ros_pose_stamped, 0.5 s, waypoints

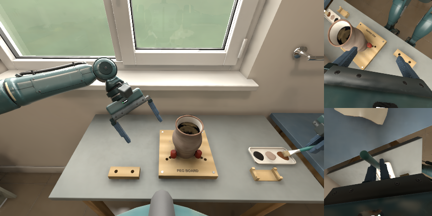R 412 -569 70, 1 8 -100, -98 17 1, 11. L 413 60 181, -33 -49 -80, -45 83 -33, 110. Base. Head 0 40. Camera 114 0 517, 77 0 -64, 0 -100 0
right_pose: {position: {x: 0.4120, y: -0.5686, z: 0.0700}, orientation: {x: -0.643, y: 0.765, z: 0.027, w: 0.027}}
right_gripper: {position: 0.0114}
left_pose: {position: {x: 0.4127, y: 0.0597, z: 0.1811}, orientation: {x: 0.188, y: -0.931, z: 0.220, w: 0.223}}
left_gripper: {position: 0.1100}
base: {forward: 0.0000, left: 0.0000, turn_left: 0.000}
head: {pan: -0.001, tilt: 0.698}

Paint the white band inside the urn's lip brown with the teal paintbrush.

right_pose: {position: {x: 0.4120, y: -0.5685, z: 0.0688}, orientation: {x: -0.643, y: 0.765, z: 0.026, w: 0.027}}
right_gripper: {position: 0.0003}
left_pose: {position: {x: 0.4128, y: 0.0598, z: 0.1810}, orientation: {x: 0.189, y: -0.931, z: 0.220, w: 0.223}}
base: {forward: -0.0001, left: 0.0001, turn_left: 0.000}
head: {pan: -0.003, tilt: 0.697}
